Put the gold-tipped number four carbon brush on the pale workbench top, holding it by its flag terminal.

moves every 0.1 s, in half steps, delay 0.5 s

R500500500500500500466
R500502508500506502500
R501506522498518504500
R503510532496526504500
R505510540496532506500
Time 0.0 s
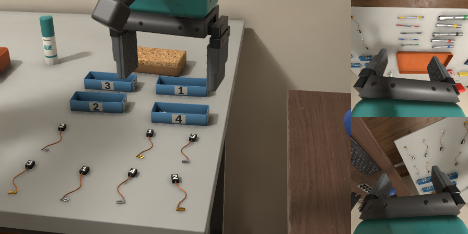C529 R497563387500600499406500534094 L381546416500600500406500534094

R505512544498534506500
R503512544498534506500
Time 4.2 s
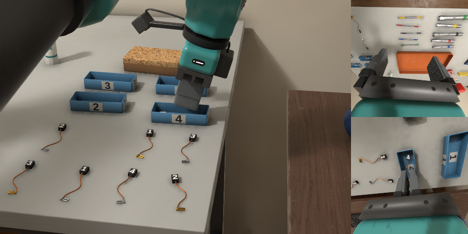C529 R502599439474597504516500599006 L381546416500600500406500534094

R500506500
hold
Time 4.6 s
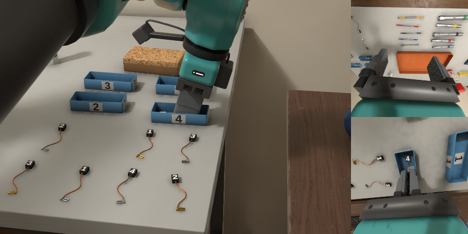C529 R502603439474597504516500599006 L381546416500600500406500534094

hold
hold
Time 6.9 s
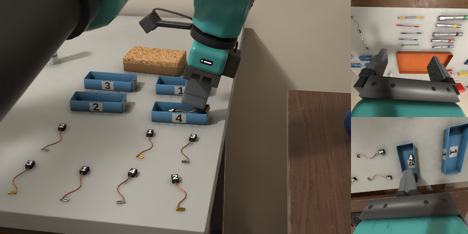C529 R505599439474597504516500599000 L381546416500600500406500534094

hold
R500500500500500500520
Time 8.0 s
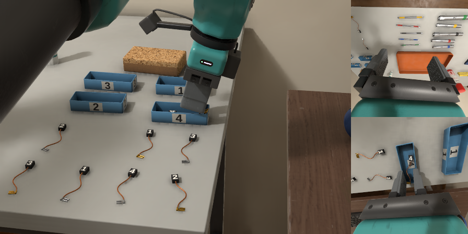C529 R505599439474597504516500599020 L381546416500600500406500534094

R510502494502500510500
R504504498
R502504500
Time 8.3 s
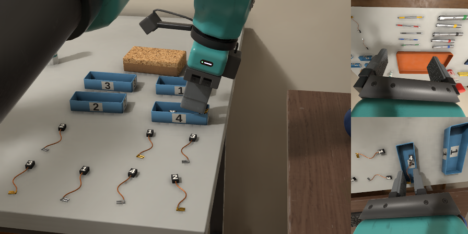C529 R505599438474596504516500599020 L381546416500600500406500534094

hold
hold
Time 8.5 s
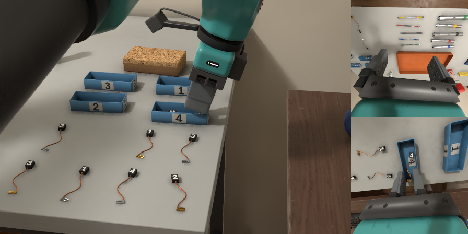C529 R507599437470595505516500599020 L381546416500600500406500534094

hold
R500500500500500500497
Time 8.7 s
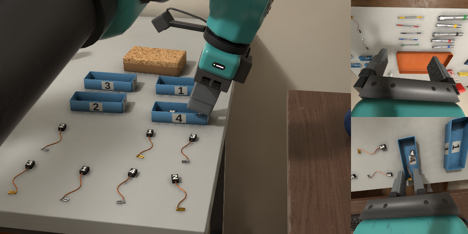C529 R508599437467594505516500599020 L381546416500600500406500534094

hold
hold
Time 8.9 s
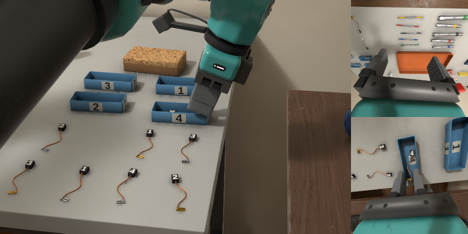C529 R508599437467594505516500599020 L381546416500600500406500534094

R500500500500500500497
hold
R500500500500500500497
hold
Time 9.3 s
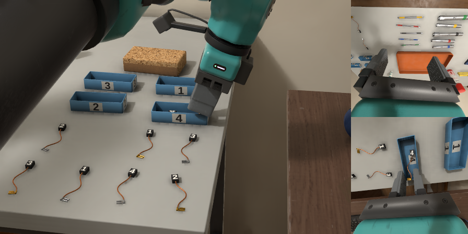C529 R508599437467594505516500599019 L381546416500600500406500534094

R500500500500500500497
hold
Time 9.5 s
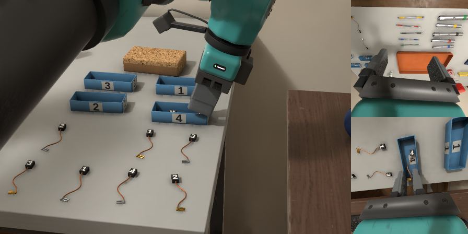C529 R508599437467594505516500599017 L381546416500600500406500534094

R500500500500500500497
hold
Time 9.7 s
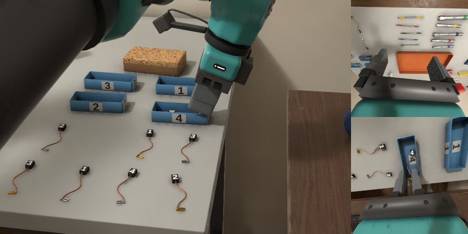C529 R508599437467594505516500599014 L381546416500600500406500534094

hold
R500494500
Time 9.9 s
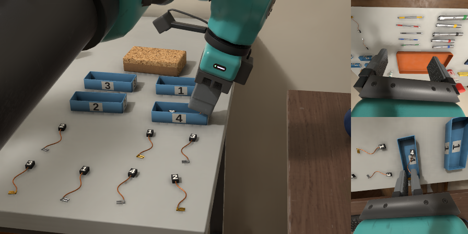C529 R508599437467594505516500599011 L381546416500600500406500534094

R498480500498500494500
R494464500498500490500
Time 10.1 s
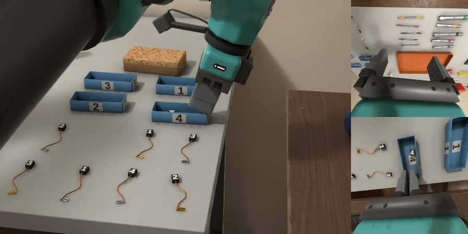C529 R508599437467594505516500599006 L381546416500600500406500534094

R488452502498500490500
R482448503498500492500
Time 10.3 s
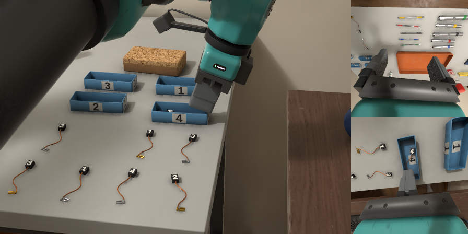C529 R508599437467594505516500599000 L381546416500600500406500534094

R478450503
R478458503500498498500
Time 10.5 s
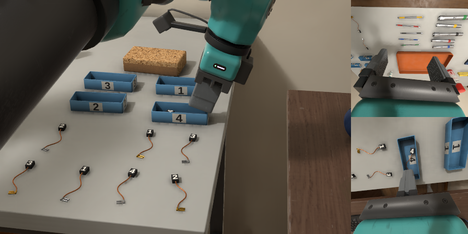C529 R508599437467594505516500599000 L381546416500600500406500534094

R480470503500500498500
R486478504
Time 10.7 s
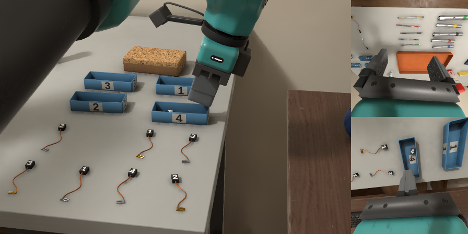C529 R507595437470595505516500599000 L381546416500600500406500534094

R494488502
hold
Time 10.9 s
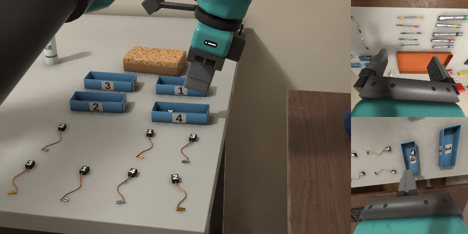C529 R505590437473596504516500599000 L381546416500600500406500534094

hold
R500516500500500500540
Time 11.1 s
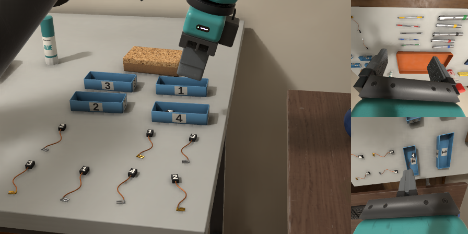C529 R503585438474597504515500599000 L381546416500600500406500534094

R502532502
R502542502500500502500
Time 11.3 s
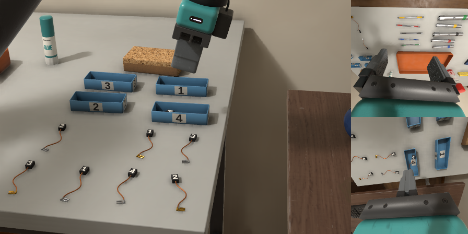C529 R501582438475597504516500599000 L381546416500600500406500534094

R502538502
R502534502
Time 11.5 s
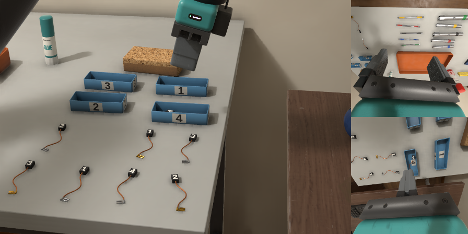C529 R501582438475597504516500599000 L381546416500600500406500534094

R502530502
R502522500
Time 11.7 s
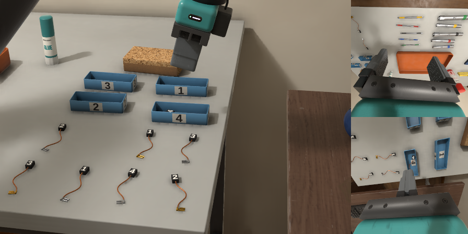C529 R501583438475597504516500599000 L381546416500600500406500534094

R502516500
R500508500
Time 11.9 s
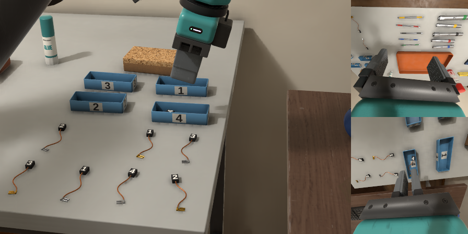C529 R501588438474597504516500599016 L381546416500600500406500534094

R500504500
hold
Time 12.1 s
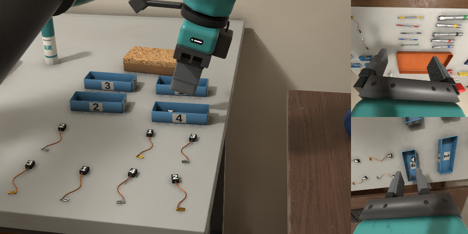C529 R502591439474596504516500599034 L381546416500600500406500534094

R500500500
hold
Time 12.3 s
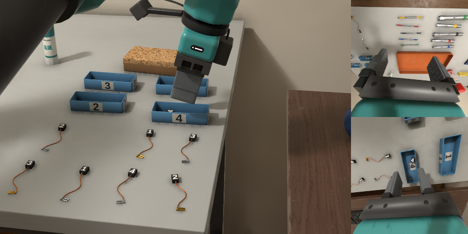C529 R502594439474596504516500599040 L381546416500600500406500534094

hold
R502502500500500500468
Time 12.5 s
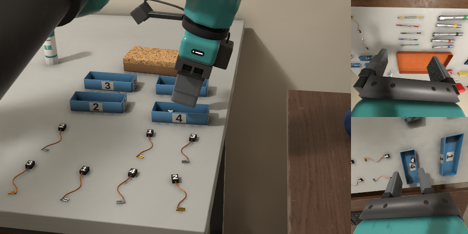C529 R502595439474596504516500599040 L381546416500600500406500534094

R506504500
R508506500
R508506500
R506508500
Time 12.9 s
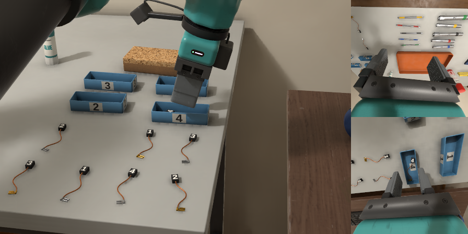C529 R502595439474596504516500599040 L381546416500600500406500534094

R506508502
R504508502
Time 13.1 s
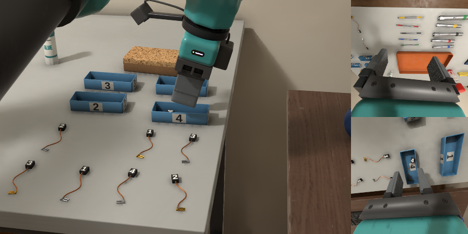C529 R502595439474596504516500599032 L381546416500600500406500534094

R502510500
R500514500
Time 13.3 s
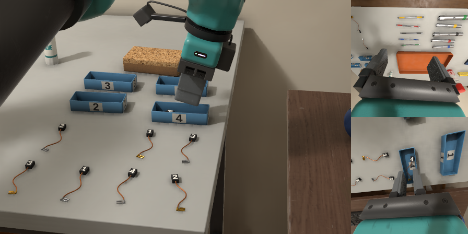C529 R503596439474596504516500599014 L381546416500600500406500534094

R500518500
R500520498
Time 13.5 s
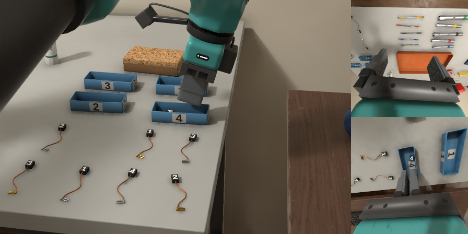C529 R504597439474596504516500599006 L381546416500600500406500534094

R500520496
R500516498
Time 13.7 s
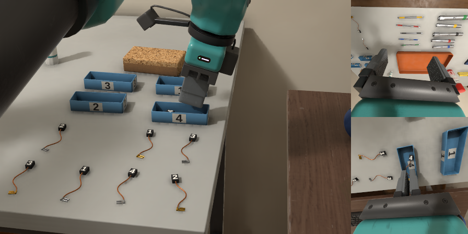C529 R504598439474596504516500599006 L381546416500600500406500534094

R500512500
R500508500
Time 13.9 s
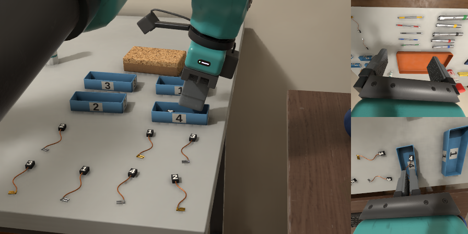C529 R504599439474596504516500599006 L381546416500600500406500534094

R500506500
R500504500
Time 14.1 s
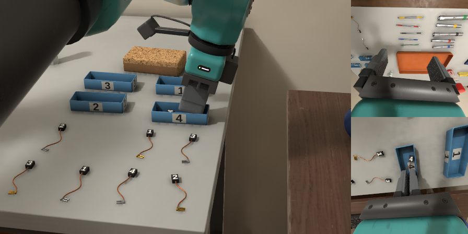C529 R504602439474596504516500599006 L381546416500600500406500534094

hold
hold
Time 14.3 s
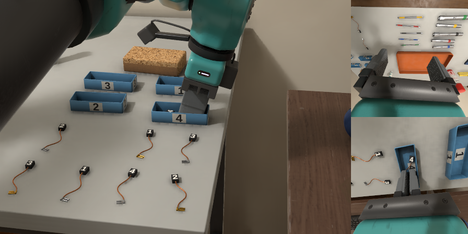C529 R504603438474596504516500599006 L381546416500600500406500534094

hold
hold
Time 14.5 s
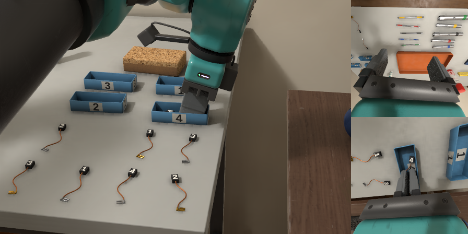C529 R504604438474596504516500599006 L381546416500600500406500534094

hold
hold
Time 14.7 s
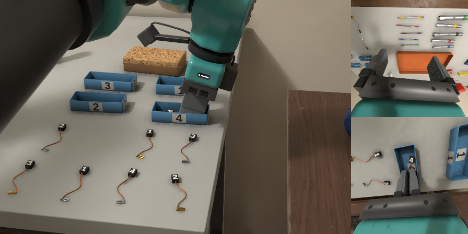C529 R504604438474597504516500599006 L381546416500600500406500534094

hold
hold
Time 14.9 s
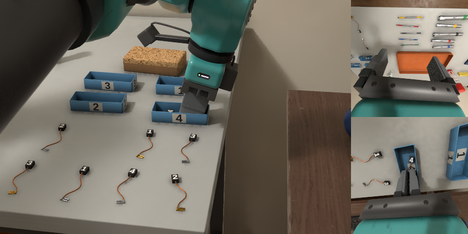C529 R504604438474597504516500599006 L381546416500600500406500534094

hold
R500504500500500500494
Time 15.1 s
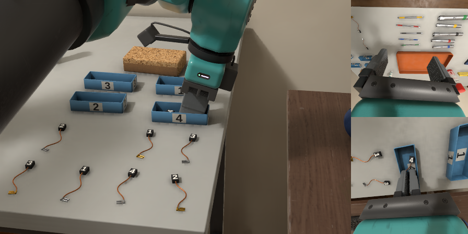C529 R504604438474597504516500599006 L381546416500600500406500534094

hold
hold
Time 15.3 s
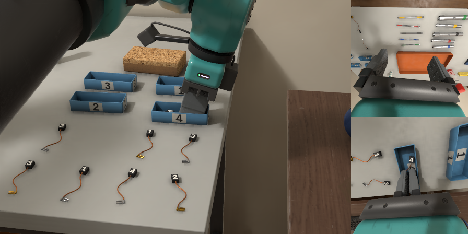C529 R504604438474597504516500599006 L381546416500600500406500534094

R500498500
R498490500
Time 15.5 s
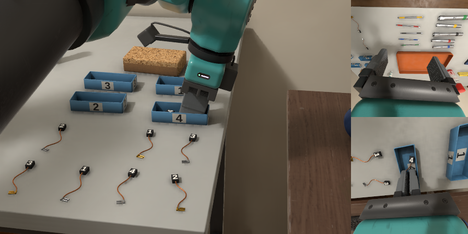C529 R504604438474597504516500599006 L381546416500600500406500534094

R498478500
R500474500
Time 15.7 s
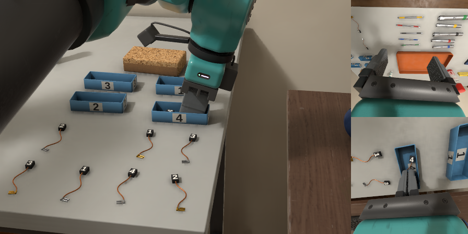C529 R504604438474597504516500599000 L381546416500600500406500534094

R502474500
R502478500
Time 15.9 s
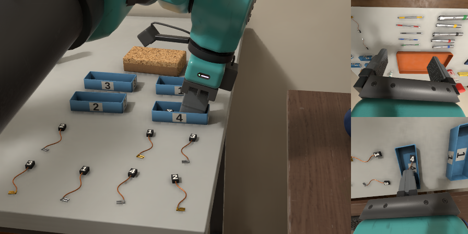C529 R504604438474597504516500599000 L381546416500600500406500534094

R506486498
R510496498
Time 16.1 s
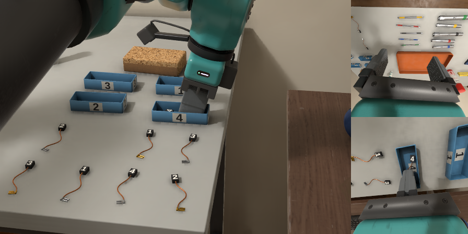C529 R504603438474597504516500599000 L381546416500600500406500534094

R510502498
R504508500
